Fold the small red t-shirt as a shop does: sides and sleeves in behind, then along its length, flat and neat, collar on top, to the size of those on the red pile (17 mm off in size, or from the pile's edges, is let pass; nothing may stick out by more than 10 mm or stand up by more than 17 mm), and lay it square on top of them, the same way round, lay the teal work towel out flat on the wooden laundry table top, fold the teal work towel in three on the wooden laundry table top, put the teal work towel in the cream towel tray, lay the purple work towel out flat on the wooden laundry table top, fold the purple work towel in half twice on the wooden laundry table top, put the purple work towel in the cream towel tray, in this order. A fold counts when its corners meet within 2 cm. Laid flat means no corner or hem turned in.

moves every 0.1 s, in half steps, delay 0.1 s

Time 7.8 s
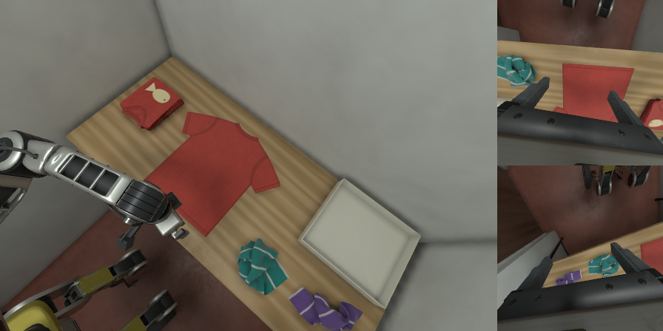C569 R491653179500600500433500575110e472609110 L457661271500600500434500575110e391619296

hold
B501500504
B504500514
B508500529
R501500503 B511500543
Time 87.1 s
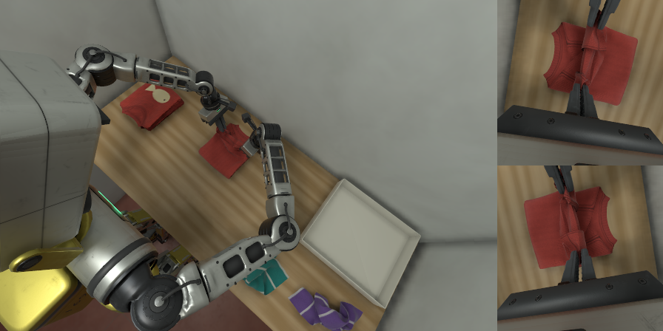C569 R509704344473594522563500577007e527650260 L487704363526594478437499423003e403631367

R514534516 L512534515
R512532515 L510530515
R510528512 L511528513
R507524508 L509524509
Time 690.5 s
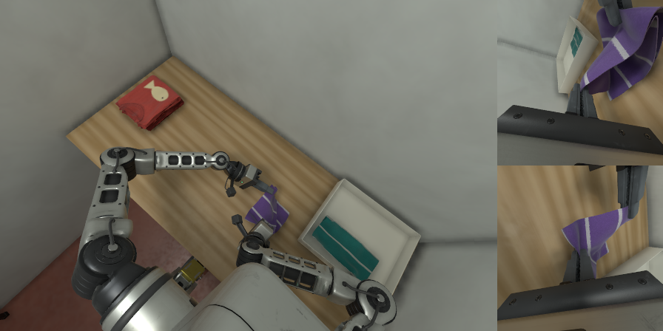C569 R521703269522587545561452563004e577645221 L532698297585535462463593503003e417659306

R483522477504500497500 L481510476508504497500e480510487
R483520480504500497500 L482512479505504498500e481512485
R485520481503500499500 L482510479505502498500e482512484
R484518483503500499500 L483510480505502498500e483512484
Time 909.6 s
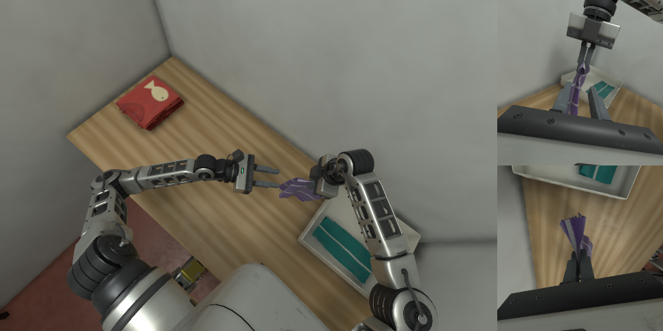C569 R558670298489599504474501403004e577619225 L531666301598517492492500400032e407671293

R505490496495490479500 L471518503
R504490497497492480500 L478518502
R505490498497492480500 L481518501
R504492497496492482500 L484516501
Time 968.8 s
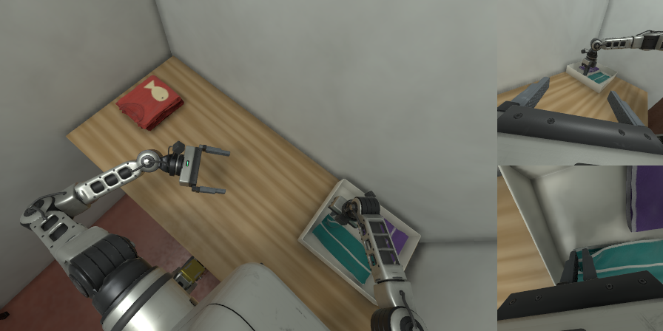C569 R596713281503600504577500436024e587639210 L493665305598517493492500400110e379661270

R523468512501500498516
R519474512
R514480507
R510490503
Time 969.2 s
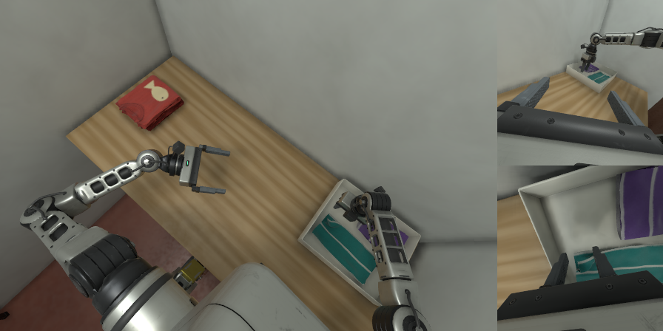C569 R600707284504600505577500436046e587636212 L493665305598517493492500400110e379661270

R504496502
hold
hold
R498502499500494500500
R496502498500486500500
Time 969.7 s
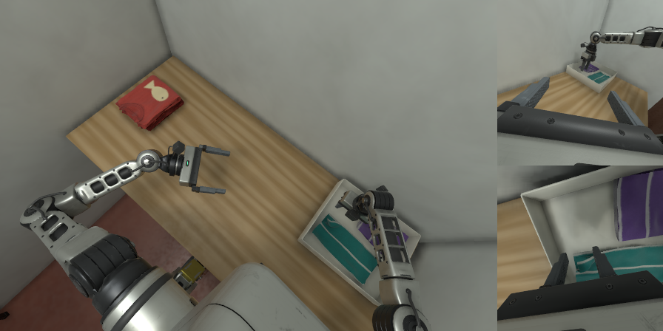C569 R601706284504600505577500436046e586636212 L493665305598517493492500400110e379661270

R496502495500482500500
R496502495499482497497
R494502495499480497500
R494502495498476499500
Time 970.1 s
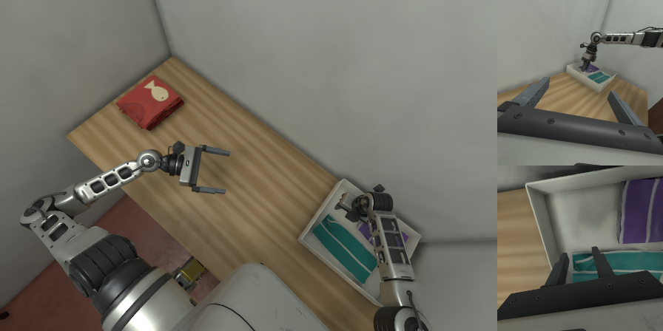C569 R600707283504600505584499446043e587636211 L493665305598517493492500400110e379661270

R494504495498474499500
R492504494498472499500
R492504494498470499500
R493502492498468499497
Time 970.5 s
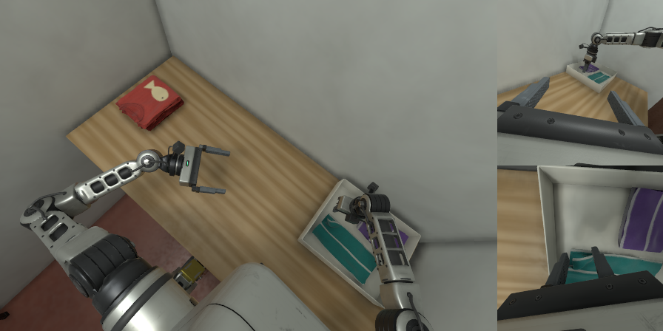C569 R599707282505600505592498460043e588636210 L493665305598517493492500400110e379661270

R493502492498468499500
R490502493498468499500
R490504493498466499500
R490504493498464499497
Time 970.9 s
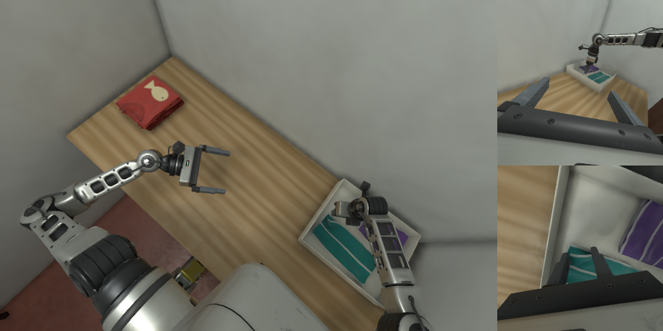C569 R597708280504600505599496487040e589636208 L493665305598517493492500400110e379661270

R493504492498464499500
R490504493498464499500
R490504493498466499500
R490504493498466499500
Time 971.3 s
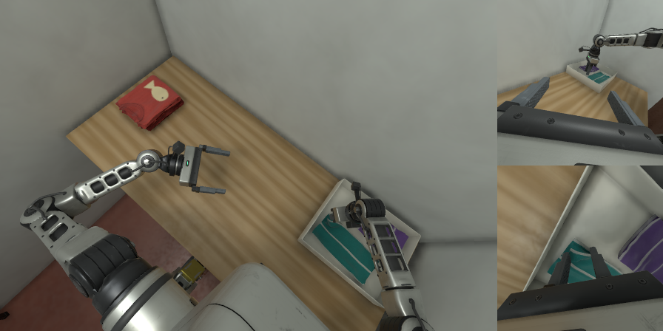C569 R595708279504600505599495511037e590636207 L493665305598517493492500400110e379661270

R491504491498464499500
R490504493498466499496
R492504494498468499500
R492504494498468499500
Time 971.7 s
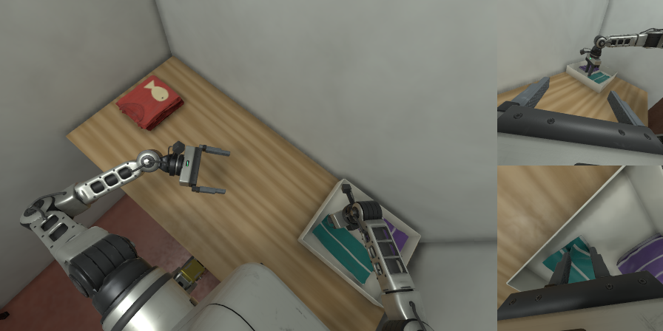C569 R593709277504600504592495539033e590636205 L493665305598517493492500400110e379661270

R492502494498470499500
R492502494498472499500
R494502495498474499500
R494502495500476500497
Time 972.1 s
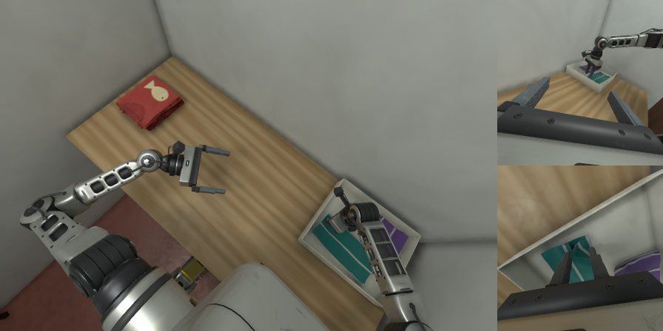C569 R591710276504600504580495559033e591636204 L493665305598517493492500400110e379661270

R494502495500478500500
R496502495498480499500
R496502495498482499500
R496502498500486500500
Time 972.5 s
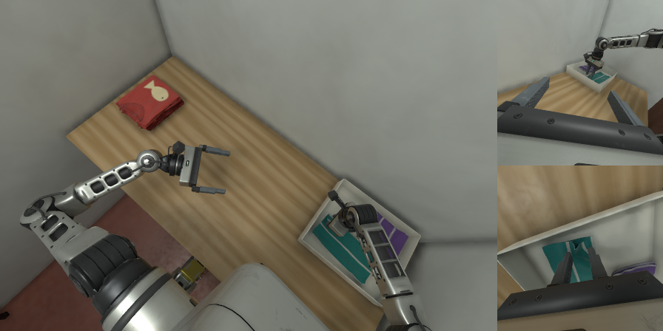C569 R590711275504600504569495572030e591636203 L493665304598517493492500400110e379661270

R498502499500492500500
hold
hold
hold
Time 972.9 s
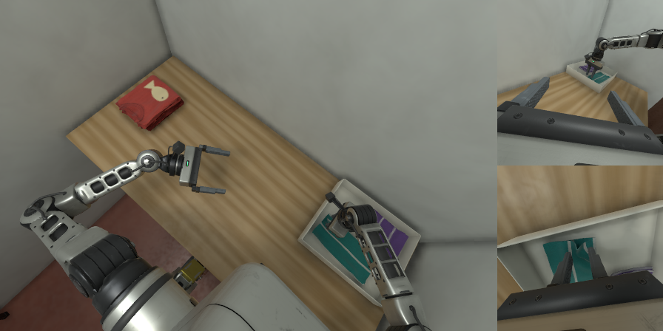C569 R589711274504600504563495577030e591636203 L493665305598517493492500400110e379661270

R500504500
R500510500499500502500
R500516500
R500520500
R498522499
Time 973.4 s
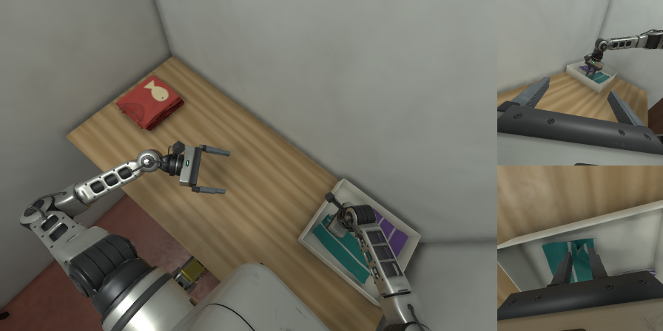C569 R590713274503600503564496577030e591637204 L493665305598517493492500400110e379661270

R500522500
R500522500
R500520500
R500518500
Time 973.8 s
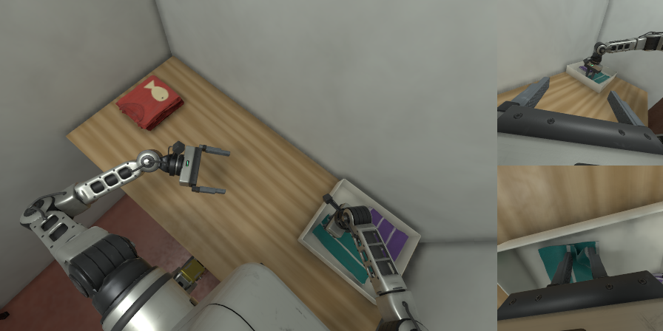C569 R590717274503600503564496577030e590639204 L493665305598517493492500400110e379661270

R500514500
hold
hold
R502506501
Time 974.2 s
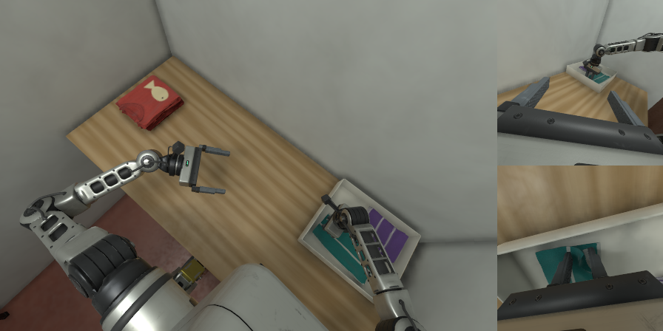C569 R589720274503600504564495577030e590641205 L493665304598517493492500400110e379661270

R504506502500500500506
R504506502
R504506502498500499504
R504506502
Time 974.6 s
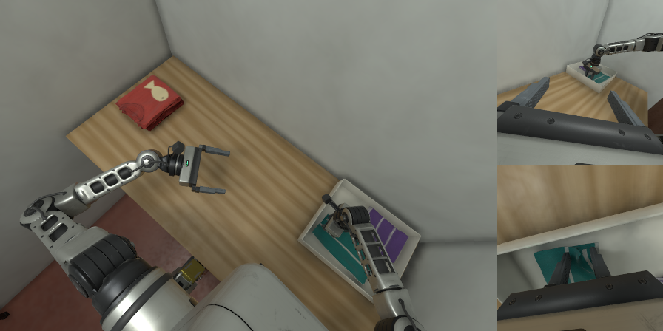C569 R590720275502600504564496577036e589641205 L493665304598517493492500400110e379661270

R504506502500500500504
R504506505500500500500
R503506504500500500503
R503506504
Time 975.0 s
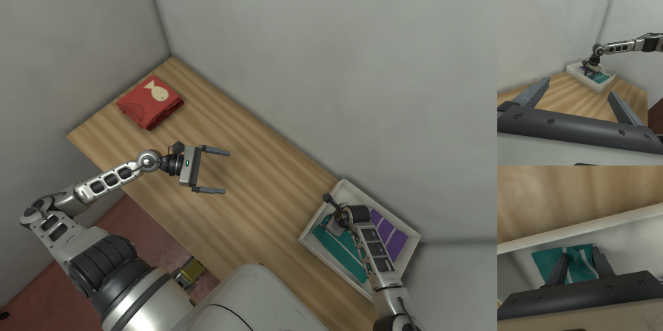C569 R590720275502600503564497577045e589641206 L493665304598517493492500400110e379661270

R504506502500500500504
R504506505
R505506503500500500504
R504506502
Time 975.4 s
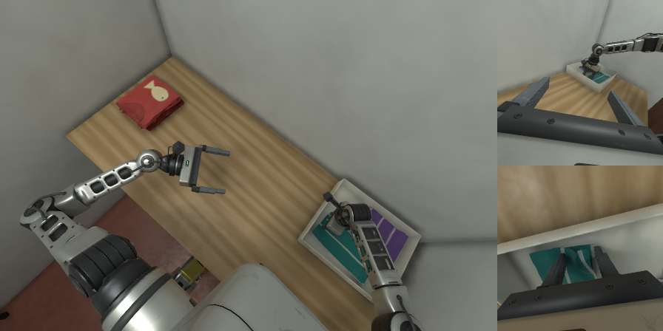C569 R591720276502600502564497577052e588641207 L493665304598517493492500400110e379661270

hold
hold
R500498500
R500490500
R502482501
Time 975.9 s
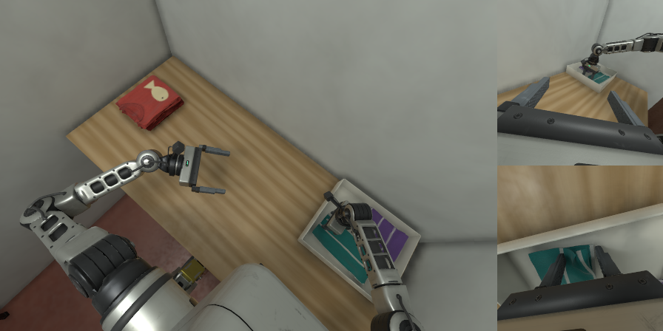C569 R591720276501600502564498577056e588641207 L493665304598517493492500400110e379661270

R502478501
R499478497501500498500
R499478493501500498497
R499478484505500496500e516476479
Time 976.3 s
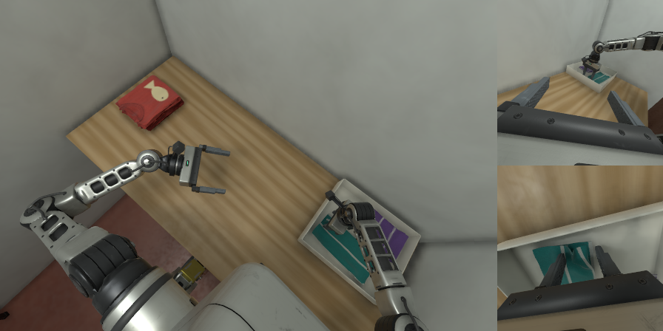C569 R591716276502600503564497577056e589639206 L493665305598517493492500400110e379661270

R499482477507500495493e519478467
R497486471507500495500
R498492470508500493494
R497498467508500493500
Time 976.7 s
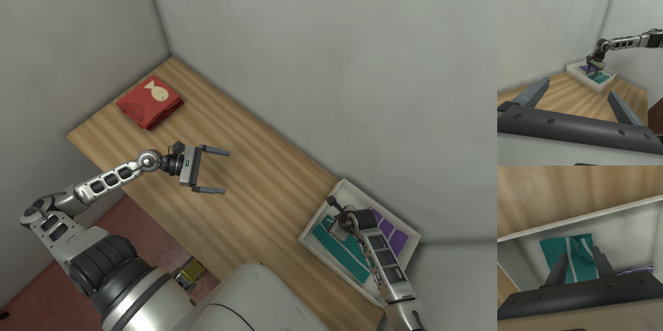C569 R591712272506600507563491577046e593635199 L493665304598517492492500400110e379661270

R496502464508500493494
R498506470508500493500
R500508479507500495494
R498514490505500496500
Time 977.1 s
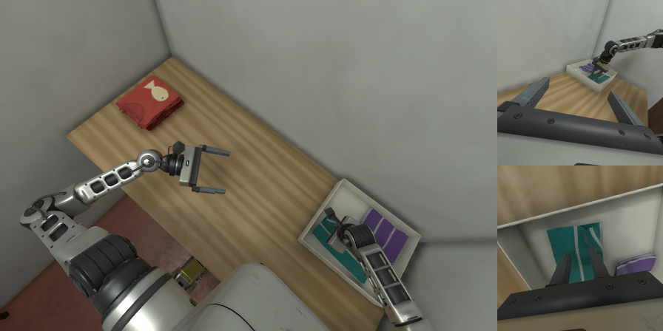C569 R590712265512598514563482576034e596634190 L493665304598517492492500400110e379661270

R499520497505500496493
R500524500505500496500
R500526500504500497500
R500524500504500497500
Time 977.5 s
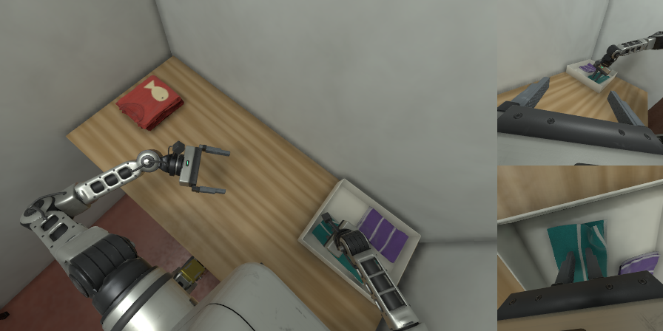C569 R590716263515597517562477575021e596636188 L493665305598517493492500400110e379661270

R502520501
R502512501496500503500
R503506504493500505509
R503504506493500505500
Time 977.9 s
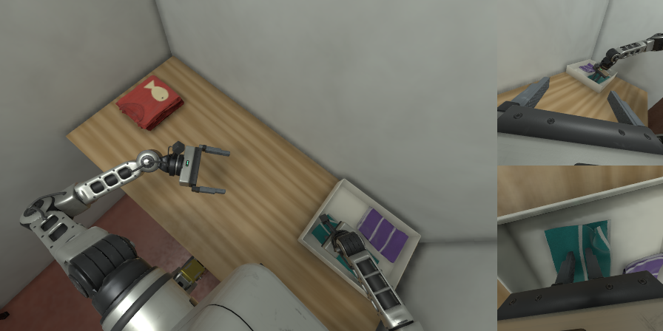C569 R590719263515597518562476575021e596637189 L493665304598517493492500400110e379661270

R503506504495500506506
R506504505495500504500
R504506505495500504506
R506504505496500503500
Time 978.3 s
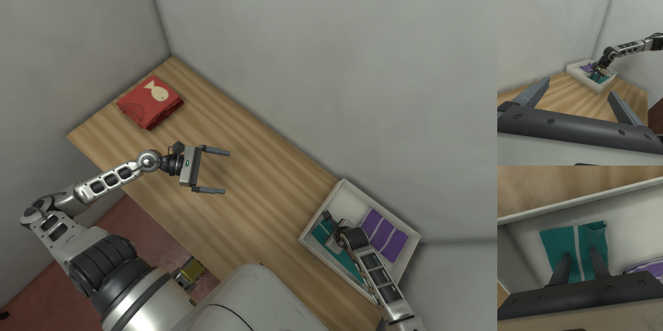C569 R591719265511598514563482576036e595638191 L493665304598517493492500400110e379661270

R504504505496500503506
R504504505496500503500
R504504505496500503506
R506504505496500503500
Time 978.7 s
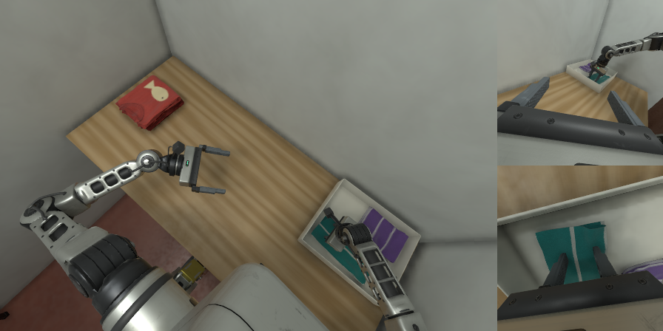C569 R592719266509599511563486576048e594638194 L493665304598517493492500400110e379661270

R506506505496500503506
R504504505496500503500
R504504505496500503506
R505504507496500503500
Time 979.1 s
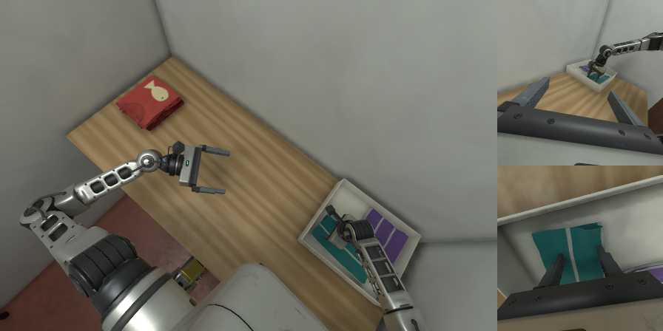C569 R593719267507599508563490577060e594638196 L493665304598517493492500400110e379661270

R503504506496500503503
R503504504
hold
hold
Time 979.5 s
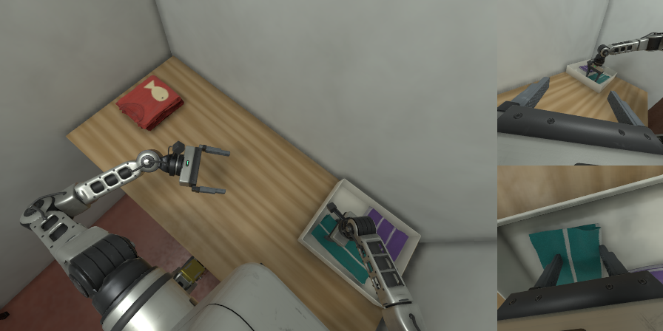C569 R594720268505600505564493577069e593639198 L493665305598517493492500400110e379661270

R502492501
R502482501
R502470501
R500464500500500500505
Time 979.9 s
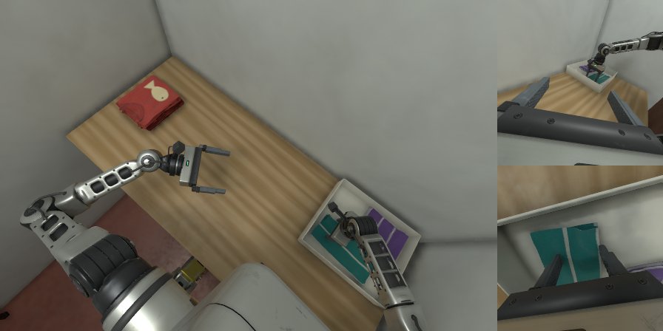C569 R594717268505600505564493577069e593638198 L493665305598517493492500400110e379661270

R497460501498500499500
R495460502496500498508
R491460504493500496500
R490460506488500496510
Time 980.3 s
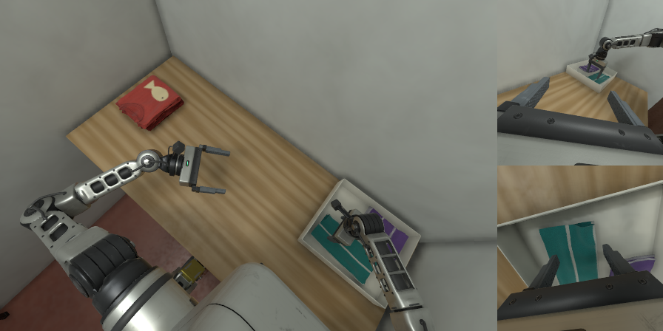C569 R593709268506600503564494577082e594634197 L493665305598517492492500400110e379661270

R487462507487500495500
R487466507488500493508
R488474505489500494500
R491480504490500497500
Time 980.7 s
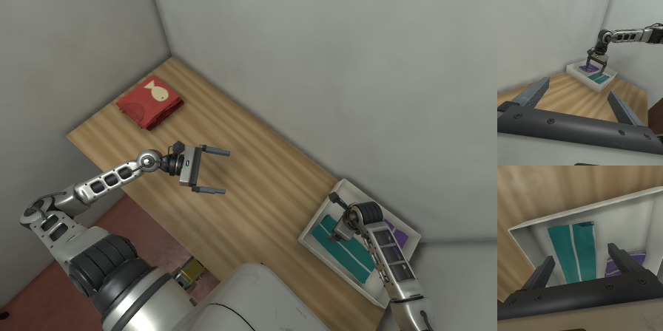C569 R591701270510599494563498577100e592630202 L493665305598517493492500400110e379661270

hold
R499496502
hold
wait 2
R503500495499496502497
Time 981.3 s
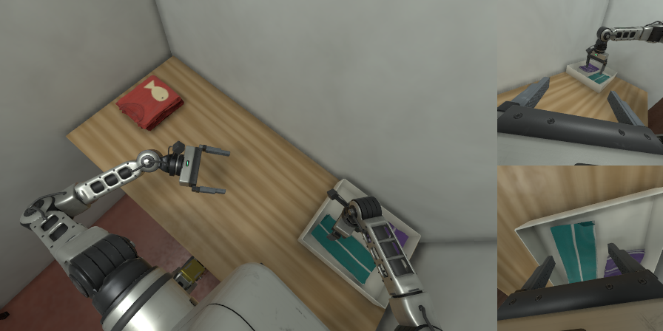C569 R590699270511599491563500577100e591628205 L493665305598517493492500400110e379661270

R508502489496490503500
R510502485495484504495
R511502483495482504494
R515500481495482504496
